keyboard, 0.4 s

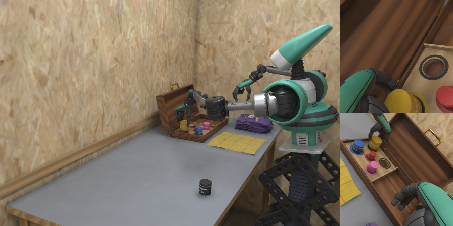R 461 489 2141, 0 100 0, -100 0 9, 50, tips 15 14 125, 24 79 126, 6 79 125, -10 40 66, -22 39 59. L 99 608 1997, 1 100 0, 55 -1 -83, 49, tips 15 -12 124, 24 -76 125, 6 -75 125, -10 -43 56, -22 -42 51. Base. Camera 690, 1 26 96, 100 -2 0

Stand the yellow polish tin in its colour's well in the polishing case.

R> x1 L> a2 f5 w2 x15
